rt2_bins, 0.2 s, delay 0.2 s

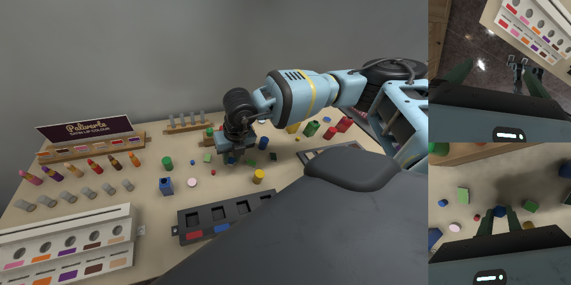R 421 -248 817, 0 1 -100, -30 -95 -1, 28. L 335 370 978, 0 0 -100, 0 -100 0, 110. Base. Head -32 50. Camera 195 -41 1261, 54 -34 -77, -53 -85 0

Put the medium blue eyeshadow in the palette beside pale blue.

0 111 99 141 129 129 139 196 128 128 128 128 128 128 0 128 128 128 128 128
